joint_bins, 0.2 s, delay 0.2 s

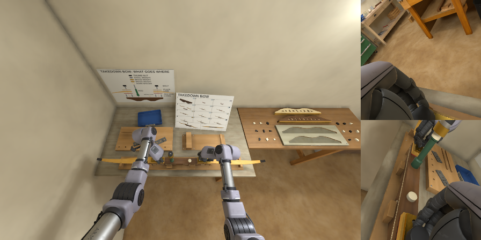R joints 10 -2 83 33 -81 -72, 462 -159 113, -1 0 -100, 33 94 -1, 24, tips 14 27 124, 22 67 125, 5 65 124, -11 40 59, -27 38 53. L joints 31 -6 50 25 -104 -126, 464 152 112, 1 0 -100, 66 75 0, 24, tips 16 -27 124, 22 -67 125, 5 -66 125, -11 -40 59, -27 -38 54. Torso joints 719. Base. Head 0 58. Camera 229 0 968, 53 0 -85, 0 -100 0

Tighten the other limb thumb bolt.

125 125 130 120 134 140 67 128 127 128 128 129 128 128 129 128 128 128 128 128 128 128 131 125 121 119 129 117 69 128 129 128 128 127 128 128 127 128 128 128 128 128 128 128 128 128 128 128 128 128
